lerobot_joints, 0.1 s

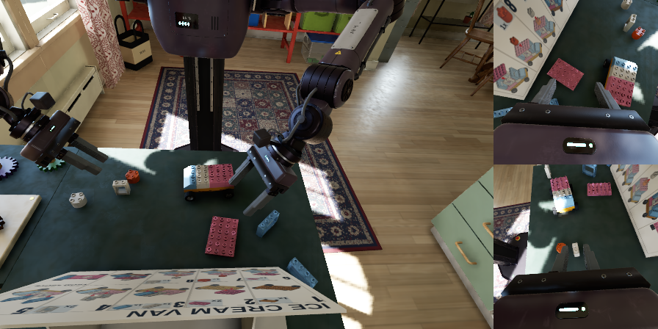R joints 106 62 -121 94 -40 41 -132, 523 -205 108, 4 71 -70, 100 -6 0, 29. L joints 108 42 -125 89 -31 26 -102, 602 117 102, 20 -56 -80, -94 -34 0, 76. Torso joints 623. Base. Camera 942 61 553, -69 12 -72, 6 99 10
{"right_j1.pos": 105.6, "right_j2.pos": 61.8, "right_j3.pos": -120.8, "right_j4.pos": 93.8, "right_j5.pos": -40.4, "right_j6.pos": 41.1, "right_j7.pos": -132.3, "right_grip.pos": 26, "left_j1.pos": 107.6, "left_j2.pos": 42.0, "left_j3.pos": -124.6, "left_j4.pos": 88.5, "left_j5.pos": -30.7, "left_j6.pos": 25.6, "left_j7.pos": -102.0, "left_grip.pos": 69, "t1.pos": 623.3, "forward.pos": 0.0, "left.pos": 0.0, "turn_left.pos": 0.0}

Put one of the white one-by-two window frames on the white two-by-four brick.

{"right_j1.pos": 104.8, "right_j2.pos": 57.4, "right_j3.pos": -124.5, "right_j4.pos": 90.4, "right_j5.pos": -37.7, "right_j6.pos": 43.8, "right_j7.pos": -135.2, "right_grip.pos": 26, "left_j1.pos": 105.3, "left_j2.pos": 43.5, "left_j3.pos": -124.6, "left_j4.pos": 81.8, "left_j5.pos": -28.2, "left_j6.pos": 28.3, "left_j7.pos": -103.1, "left_grip.pos": 69, "t1.pos": 623.4, "forward.pos": 0.0, "left.pos": -0.1, "turn_left.pos": 0.0}
